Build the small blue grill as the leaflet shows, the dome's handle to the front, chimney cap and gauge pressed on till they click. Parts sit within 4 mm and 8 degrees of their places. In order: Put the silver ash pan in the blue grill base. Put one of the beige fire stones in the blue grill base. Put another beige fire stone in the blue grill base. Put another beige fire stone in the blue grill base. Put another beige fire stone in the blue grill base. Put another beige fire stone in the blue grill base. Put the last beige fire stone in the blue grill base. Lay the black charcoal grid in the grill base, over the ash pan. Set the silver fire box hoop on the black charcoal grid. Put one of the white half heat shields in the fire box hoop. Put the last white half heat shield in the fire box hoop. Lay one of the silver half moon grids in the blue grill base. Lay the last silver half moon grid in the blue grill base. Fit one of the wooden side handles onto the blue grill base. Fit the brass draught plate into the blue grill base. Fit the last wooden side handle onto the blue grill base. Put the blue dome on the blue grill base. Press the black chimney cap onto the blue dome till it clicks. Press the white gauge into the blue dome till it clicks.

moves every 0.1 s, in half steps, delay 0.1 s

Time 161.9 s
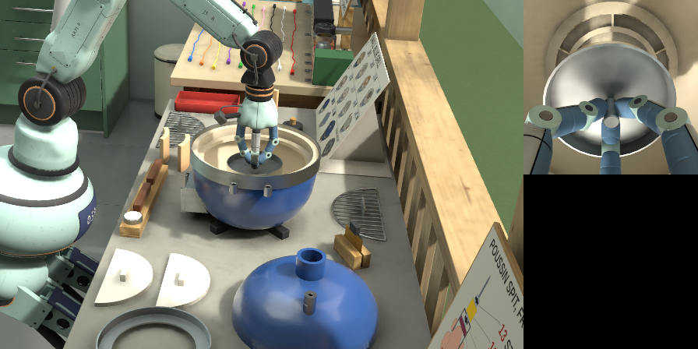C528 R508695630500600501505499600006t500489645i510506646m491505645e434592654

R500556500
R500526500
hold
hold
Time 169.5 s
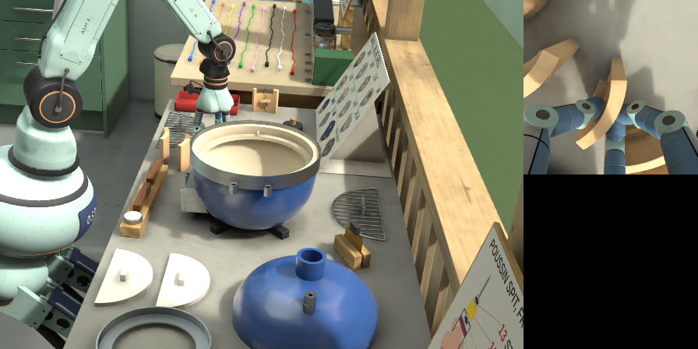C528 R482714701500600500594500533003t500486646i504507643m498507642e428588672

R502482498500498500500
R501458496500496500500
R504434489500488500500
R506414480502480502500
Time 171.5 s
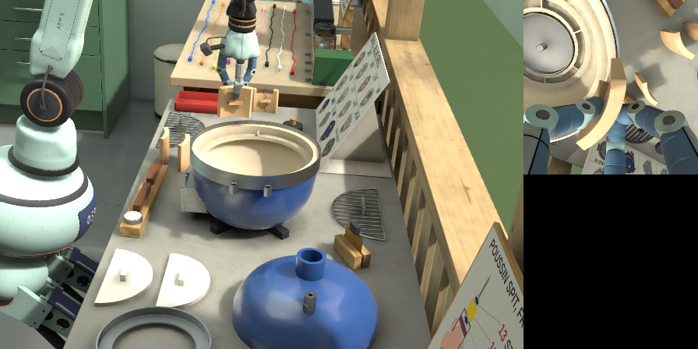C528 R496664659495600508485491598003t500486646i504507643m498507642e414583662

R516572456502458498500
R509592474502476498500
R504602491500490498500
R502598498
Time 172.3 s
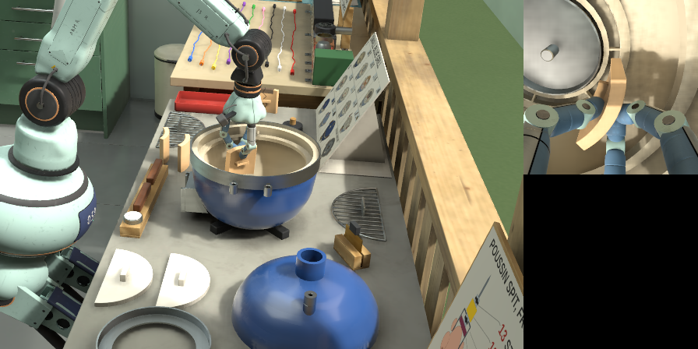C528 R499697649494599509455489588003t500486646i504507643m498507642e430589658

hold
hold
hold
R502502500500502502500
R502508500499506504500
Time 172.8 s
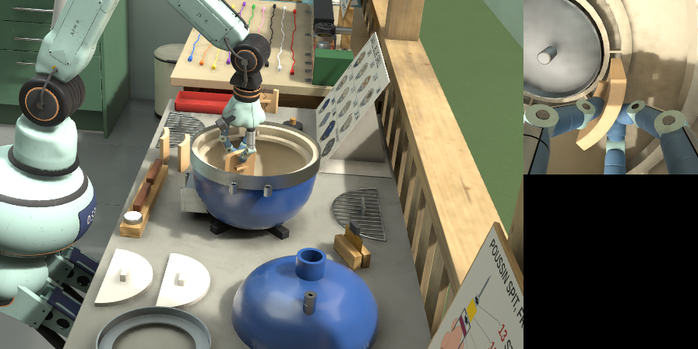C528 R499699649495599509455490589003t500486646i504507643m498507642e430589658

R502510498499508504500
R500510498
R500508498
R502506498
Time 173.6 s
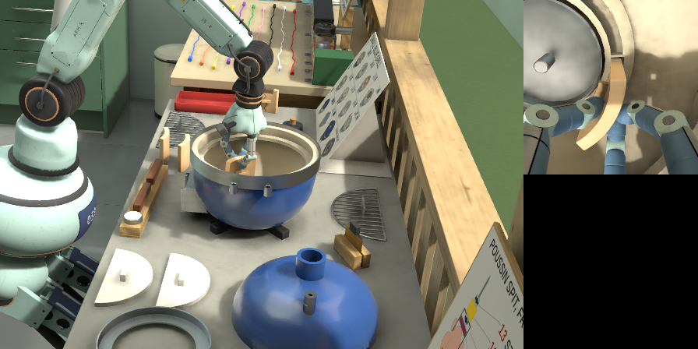C528 R500702648492599509458489590003t500486646i504507643m498507642e433591657

R500510500
R500508500
R500504500
hold
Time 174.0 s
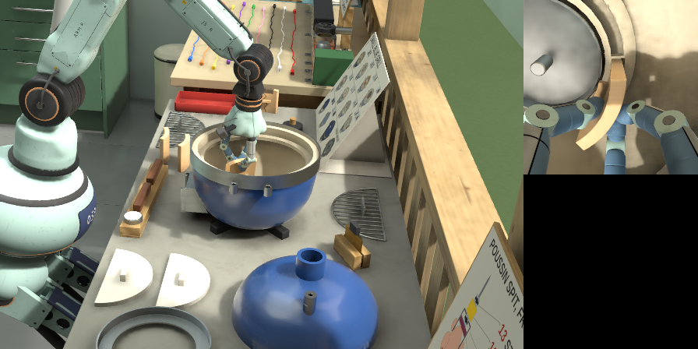C528 R500704648492599509458489590003t500486646i504507643m498507642e434591657

R500500500
hold
Rt500518490i482487485m516487486
Rt500502499i498499499m502499499
Rt500498500i502501500m498501500
R500502500500500502500t500496500i503502500m497502500
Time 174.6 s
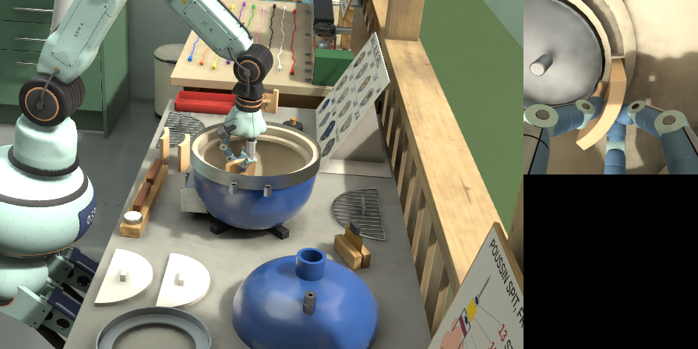C528 R500704648492599509458489590004t500485646i504507644m498507642e434591657

Ri503501500m497501500
hold
Ri504501500m496501501
Ri506501501m493501502
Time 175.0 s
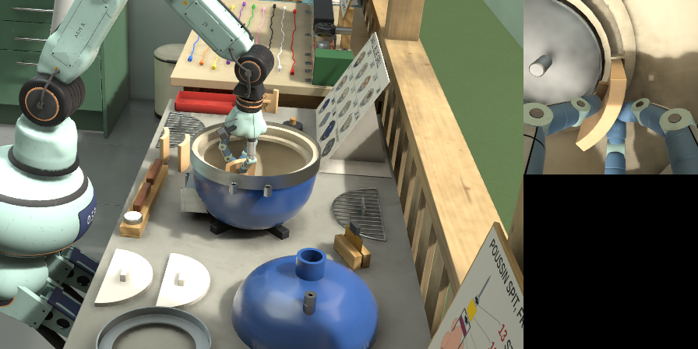C528 R500705648492599509459488590012t500481646i508509644m495509643e435592657

R498498502507500503500t500500501i506501502m492501503
R497498507520500508500
R497488507523500512500m496500501
R499470504514500508500
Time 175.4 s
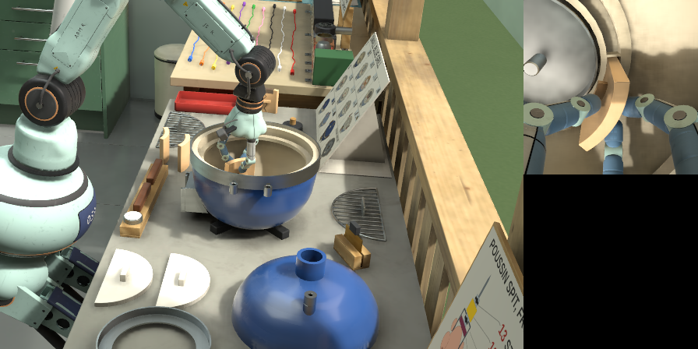C528 R499704649489598515459481589019t500481647i514510646m487510645e436592656

R500450500i501500500
R498432500
R497418505500504500500i501500500m499500501
R488406512498512502500i501500500m498500501
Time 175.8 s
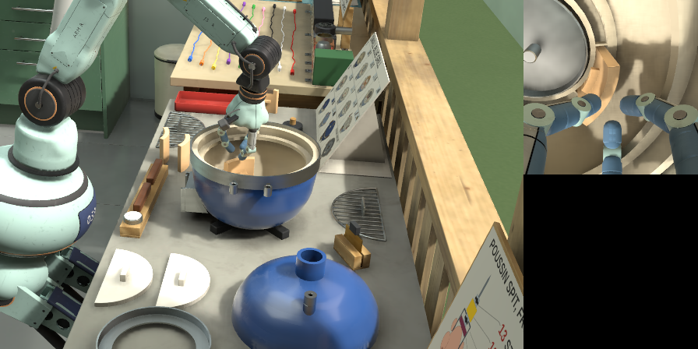C528 R499694650486597521460475588020t500481647i515510646m486510645e433591656

R478412523495524505500
R464432537489540506500
R456454549487552509500i501500501
R453478552489554508500
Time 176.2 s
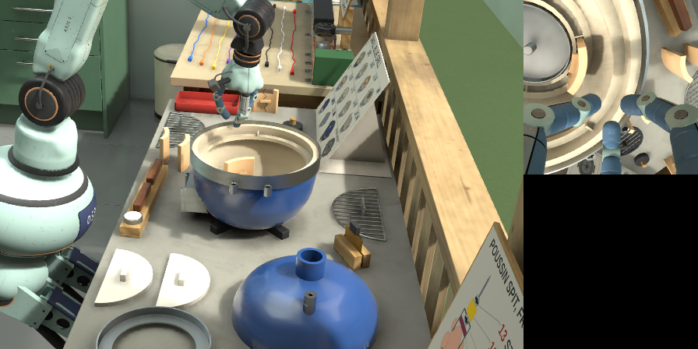C528 R494676655488597519478479595021t500481647i516510646m484510646e421585660

R455498551489554506500
R455516551489556506500
R453528552489558506500
R449536554491562506500
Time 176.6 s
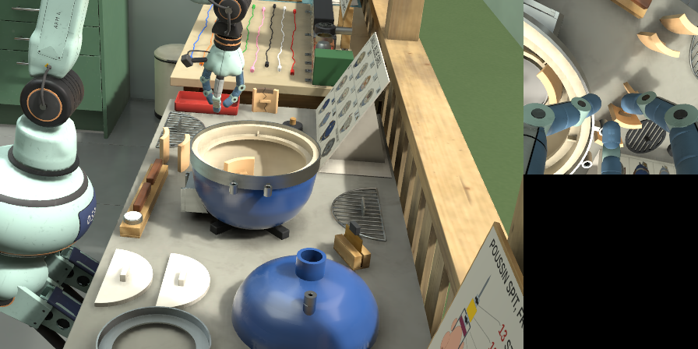C528 R484674666491599514519488597022t500481647i517510647m484510646e409582662

R446542559491566504500
R444544561488568502500
R444546561488570502500
R444546561490570502500
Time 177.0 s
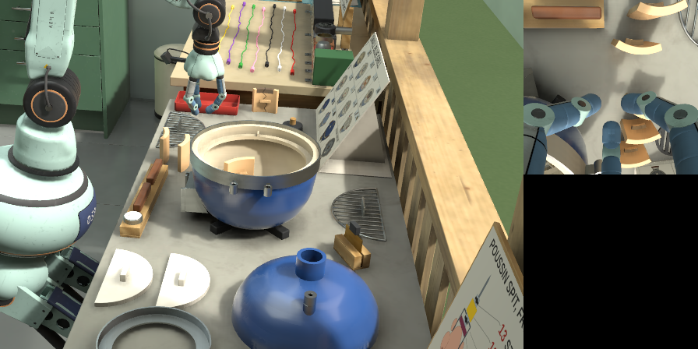C528 R473683679494599509563496578022t500481647i517510647m484510646e400580661

R446544559492568501500
R444544559494568499500
R448546557494564499500
R454548549494556499500
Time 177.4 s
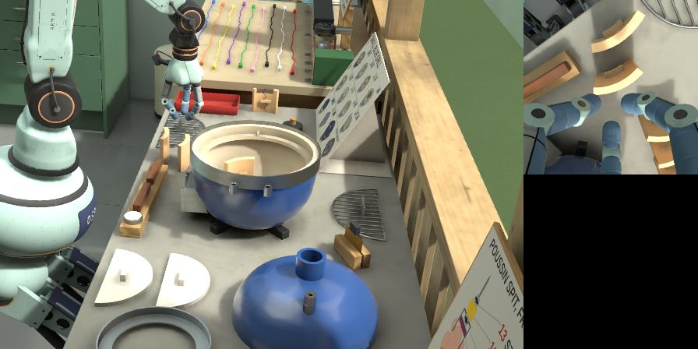C528 R461693692498600504593500536022t500481647i517510647m484510646e398580658

R463550542496548499500
R475546529498534498500
R487532517500520500500
R495516507
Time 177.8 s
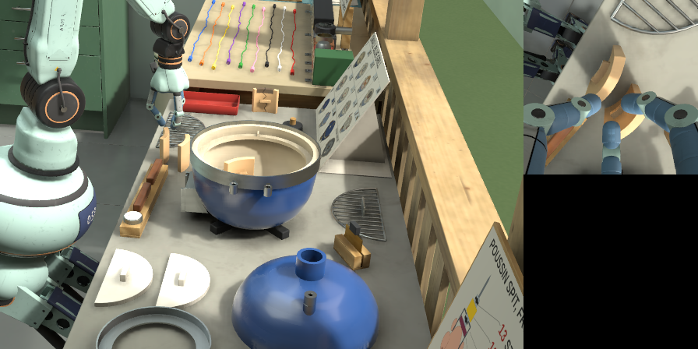C528 R453704701500600500600500502022t500481647i517510647m484510646e405581660

hold
hold
hold
R500516500t500498500i501500500m498500501
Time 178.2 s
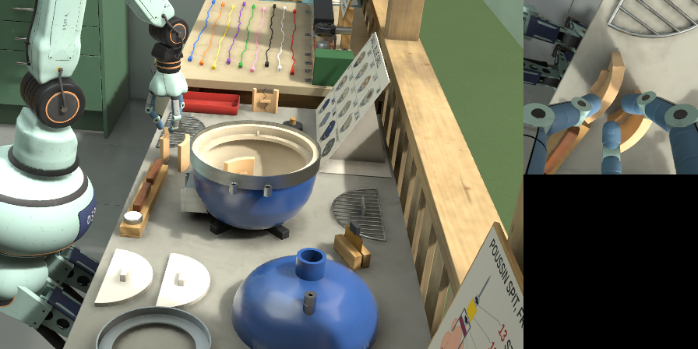C528 R452706702500600500600500499022t500481647i517510647m484510646e406581661

R500534500
R500538502m498500500
R500534502
R500520500
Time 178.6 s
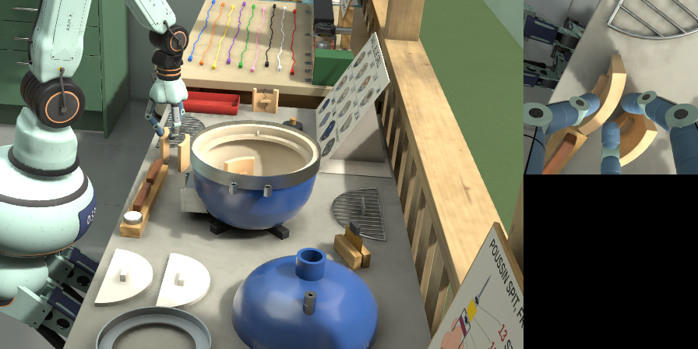C528 R452711702500600500600500499025t500479647i518510647m482510647e410582664

hold
hold
Rt500506500i495497500m504498500
Rm508495500
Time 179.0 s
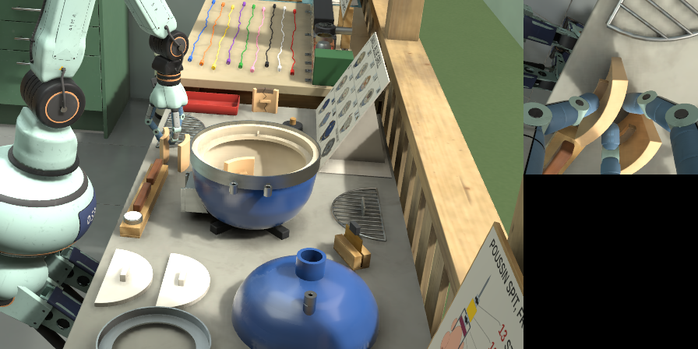C528 R452714702500600500600500499025t500479647i518510647m482510647e412583666

Rt500506500i495497500m504498500
Rt500506500i495497500m505498500
Rt500507497i491495495m508496496
Rt500519489i476486483m523486484
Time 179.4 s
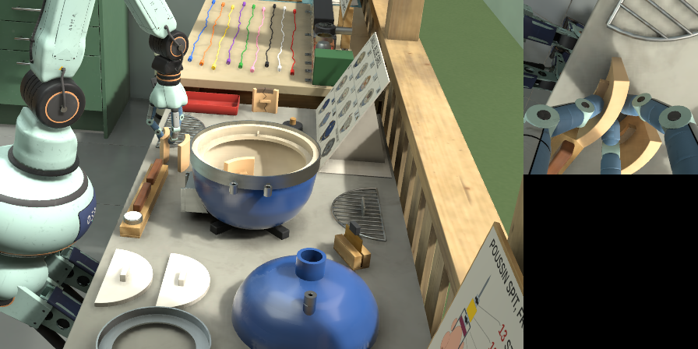C528 R452714702500600500600500499015t500484648i514508648m486508647e412583666

Rt500529480i466479469m533479470
Rt500528481i473480475m527481476
Rt500530479i478479478m521480479
Ri474480473m524480475
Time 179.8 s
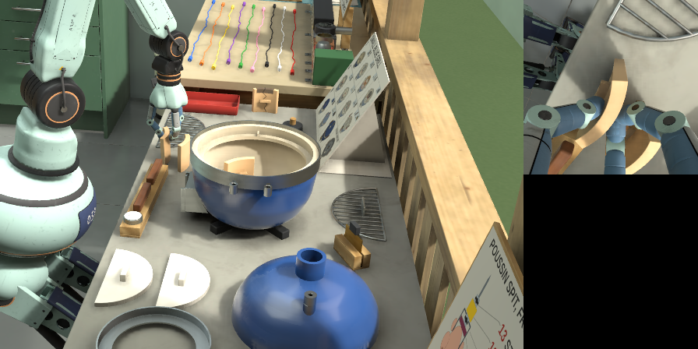C528 R452714702500600500600500499004t500486646i504507643m497507642e413583666

Rt500530479i473479472m525480474
R500496500
R500476500t500530479i473479471m525479473
R502450498
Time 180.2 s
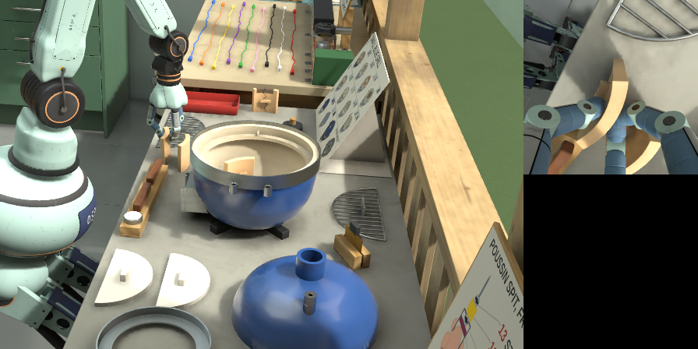C528 R452714702500600500600500499004t500486646i504508643m497508642e412582665

R504424491500506500500
R510408478500516500500
R524410455498532502500
R536420434496548503500t500530478
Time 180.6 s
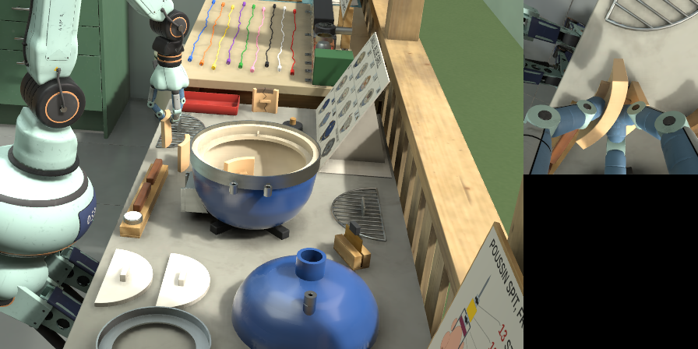C528 R454699700501600500600499493004t500486646i504508643m497508642e400580657

R546422418494560503500
R550420407494566501500i472478470
R551418405494568501500t500531478m526479472
R551418403494568501500i472478469
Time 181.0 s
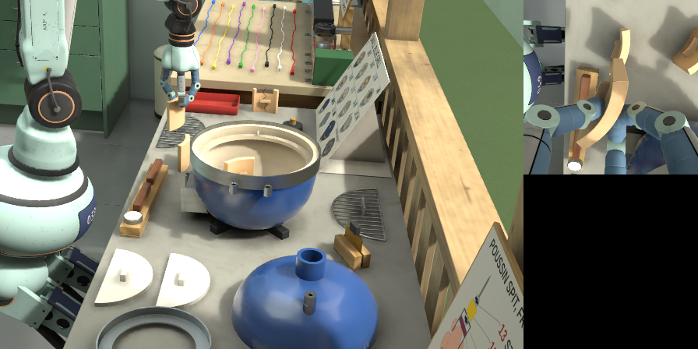C528 R463681683499600499588500453004t500486646i503508643m497508642e390580656

R548428409492564500500
R547442414492562500500
R547464416492560500500
R550484411492562500500
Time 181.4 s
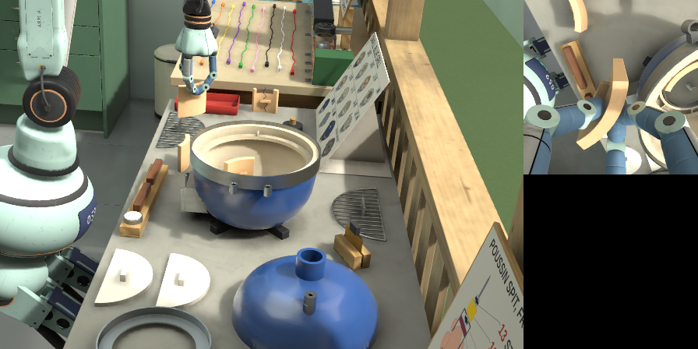C528 R473665663497600496556499417004t500486646i504508643m497508642e390580661

R553496404491568498500
R554504398491572498500
R554510396491572498500
R556514398491572496500
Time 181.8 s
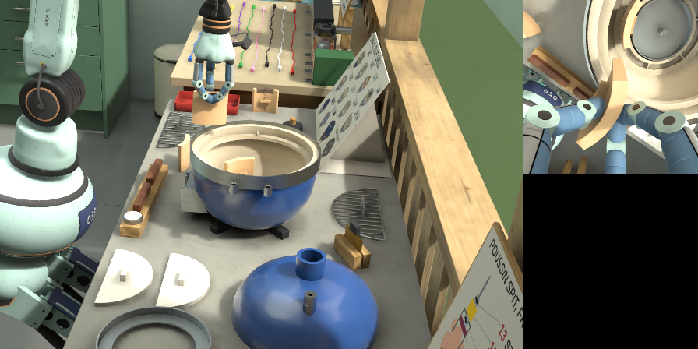C528 R483663643495600494510494401004t500487646i504508643m498508642e403581663

R553526404491568496500
R545544414491560496500
R536568434493546495500
R526590452495534497500
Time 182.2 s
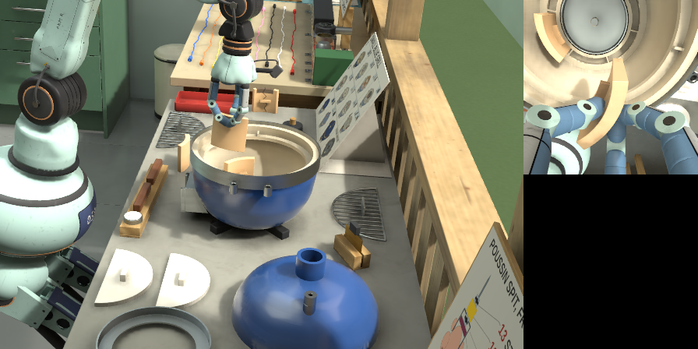C528 R494669622494599491461490409004t500487646i504508643m497508642e419584658

R515604473496520499500
R506604487t500530479
R501586496
R500558500
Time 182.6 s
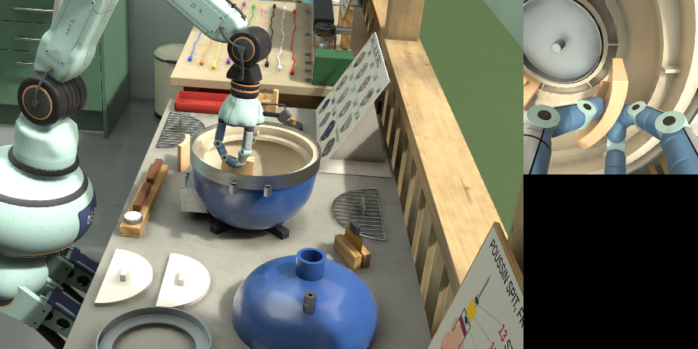C528 R498690615493599490446488416004t500486646i504508643m498508642e430589653

R500530500
hold
hold
R498500500
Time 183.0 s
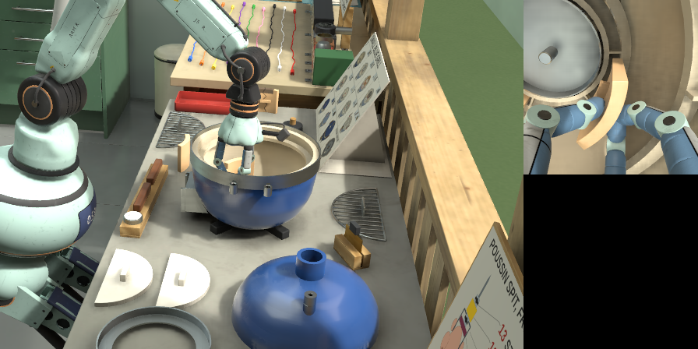C528 R498698615494599490446488416004t500486646i504508643m497508642e433591652

hold
R500504502500502498500
R500508502498504498500
R498510502498504498500
